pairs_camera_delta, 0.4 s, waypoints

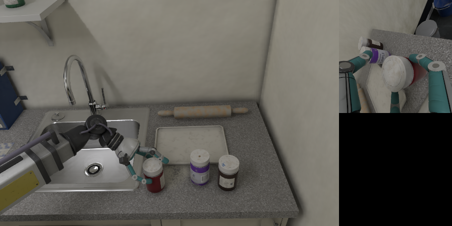R -49 191 934, 80 58 16, -53 55 64, 85, tips 0 -64 146, 39 20 147, -38 20 147. Camera 1717, -6 -80 -60

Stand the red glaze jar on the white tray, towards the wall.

position x=+3 y=-27 z=-1 rotation rx=-1.6 ry=+2.1 rz=-5.4 grip=-15 thumb thumb_x=+0 thumb_y=+1 thumb_z=+0 index index_x=-12 index_y=-4 index_z=-2 middle middle_x=+12 middle_y=-4 middle_z=-2
